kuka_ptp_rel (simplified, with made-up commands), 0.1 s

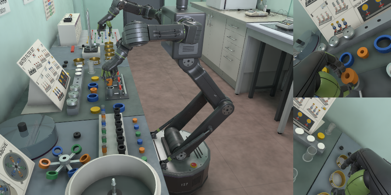R joints 59 80 -43 121 71 -78 39, 441 -353 1015, 0 0 -100, 100 -1 0, 31, tips 15 15 124, 15 79 126, 6 44 74, -10 40 66, -21 39 59. L joints 99 31 -115 124 50 -83 116, 433 106 876, -1 1 -100, -97 -26 1, 25, tips 24 -28 124, 23 -71 126, 7 -65 124, -10 -43 56, -22 -42 51. Torso joints 388. Base. Camera 456 1321 1409, -16 -87 -47, -98 18 1

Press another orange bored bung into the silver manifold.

R: GRIP(30.8)
L: GRIP(10.3)
L: SET_thumb({thumb_x -0.9, thumb_y 1.6, thumb_z 1.0})
L: SET_middle({middle_x 0.1, middle_y 1.7, middle_z -0.3})
